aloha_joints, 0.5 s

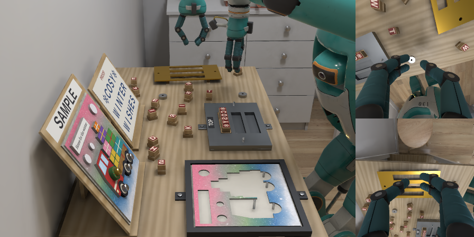R joints 100 97 -65 112 104 -91 -133, 450 -352 954, 1 0 -100, -100 10 -1, 21, tips 0 -20 146, 12 18 147, -12 19 147. L joints 136 22 -85 93 -70 80 -26, 368 -132 943, 0 1 -100, -55 -83 -1, 21, tips 0 20 145, 12 -18 147, -12 -18 146. Torso joints 398. Base. Camera 759 965 1408, -17 -86 -49, -98 20 -1
[2.370, 0.388, -1.479, 1.623, -1.215, 1.404, -0.458, 0.17, 0.000, 0.020, 0.145, 0.012, -0.018, 0.147, -0.012, -0.018, 0.146, 1.754, 1.687, -1.136, 1.961, 1.818, -1.595, -2.324, 0.17, 0.000, -0.020, 0.146, 0.012, 0.018, 0.147, -0.012, 0.019, 0.147, 0.398, 0.000, 0.000, 0.000]

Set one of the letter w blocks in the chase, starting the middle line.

[2.408, 0.005, -1.386, 1.243, -1.259, 1.476, -1.206, 0.17, 0.000, 0.020, 0.145, 0.012, -0.018, 0.147, -0.012, -0.019, 0.146, 1.755, 1.687, -1.135, 1.960, 1.819, -1.595, -2.324, 0.17, 0.000, -0.020, 0.146, 0.012, 0.018, 0.147, -0.012, 0.019, 0.147, 0.398, 0.000, 0.000, 0.000]
